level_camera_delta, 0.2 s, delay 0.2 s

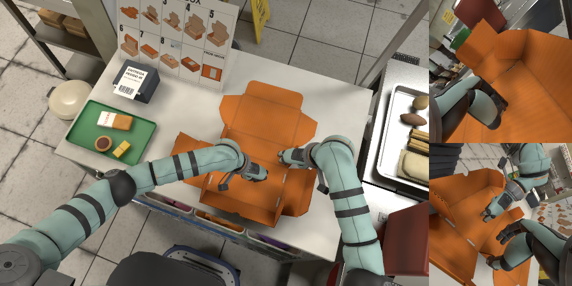R 216 866 286, 25 97 8, -89 19 40, 36, tips 13 15 104, 18 63 105, 4 63 105. L 111 964 266, 1 100 0, -100 1 8, 0, tips 18 -37 67, 14 -41 105, 5 -37 62. Base. Camera 978, -2 93 38, 100 2 0

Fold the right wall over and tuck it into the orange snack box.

R521501556519500495499t500500500i500500500m500499500 L498510500500500501501t500500500i499490502m500501500 B500500500
